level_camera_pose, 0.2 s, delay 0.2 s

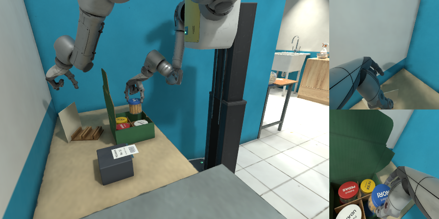R -165 299 862, -6 99 -16, -92 1 40, 42, tips 12 11 134, 16 90 135, 7 49 68, -11 47 61. L -471 207 808, 2 86 51, 99 -7 9, 49, tips 11 -6 134, 16 -96 136, 7 -47 80, -11 -43 71. Base. Camera 467, -1 38 92, 100 2 0
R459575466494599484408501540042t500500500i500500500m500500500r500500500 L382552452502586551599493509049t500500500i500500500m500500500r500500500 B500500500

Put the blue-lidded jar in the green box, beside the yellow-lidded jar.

R459575466494598484408501540027t500518498i501484499 L379568447501587550599491514048t500499500m500501500
